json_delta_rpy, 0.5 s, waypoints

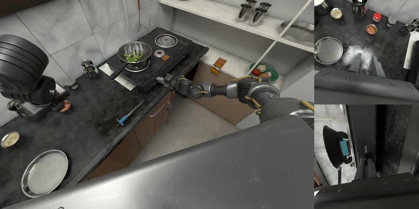R 670 -204 64, 78 52 -33, -18 -32 -93, 9. L 464 277 276, 38 33 -86, 65 -76 0, 31. Base. Head -17 58. Camera 117 -21 681, 51 -15 -85, -29 -96 0

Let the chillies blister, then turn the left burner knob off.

{"right": {"position": {"x": -1.4, "y": 1.4, "z": 0.7}, "rotation": {"roll": -0.1, "pitch": -0.1, "yaw": 0.3}, "grip": 0.06}, "left": {"position": {"x": -0.5, "y": 0.2, "z": 0.2}}, "base": {"forward": 0.2, "left": 0.0, "turn_left": 0.0}}
